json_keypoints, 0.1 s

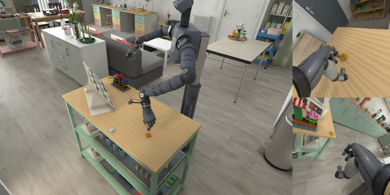R 472 -331 145, 0 0 -100, 99 14 0, 25, tips 17 19 106, 16 75 108, 6 44 75, -10 40 66, -21 39 60. L 368 570 39, -1 -1 -100, 25 -97 1, 25, tips 17 -19 106, 16 -75 108, 7 -43 74, -10 -40 66, -21 -39 60. Base. Camera 448 1439 893, -7 -82 -57, -100 6 3
{"right": {"points": [471.5, -331.1, 264.7, 449.3, -333.9, 144.7, 493.7, -327.4, 144.8], "thumb": [16.5, 19.3, 106.2], "index": [16.3, 74.5, 107.9], "middle": [6.4, 43.8, 74.6], "ring": [-9.6, 40.2, 66.0], "little": [-21.4, 39.0, 59.7]}, "left": {"points": [368.8, 571.2, 158.5, 373.7, 548.6, 38.7, 362.5, 592.2, 38.4], "thumb": [16.6, -19.2, 106.0], "index": [16.2, -75.0, 107.9], "middle": [6.6, -43.5, 74.3], "ring": [-10.1, -40.4, 65.9], "little": [-21.4, -39.0, 59.5]}, "base": [0.0, 0.0, 0.000]}

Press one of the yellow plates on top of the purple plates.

{"right": {"points": [471.6, -331.2, 264.6, 449.4, -333.9, 144.6, 493.6, -327.5, 144.6], "thumb": [16.4, 19.2, 106.2], "index": [16.2, 74.6, 107.8], "middle": [6.5, 43.8, 74.7], "ring": [-10.4, 40.2, 66.0], "little": [-21.2, 38.9, 59.7]}, "left": {"points": [357.2, 605.8, 150.4, 363.9, 583.6, 30.5, 349.3, 626.3, 30.3], "thumb": [16.5, -19.1, 106.0], "index": [16.0, -75.0, 107.8], "middle": [6.6, -43.5, 74.4], "ring": [-10.5, -40.9, 65.5], "little": [-21.1, -39.0, 59.6]}}
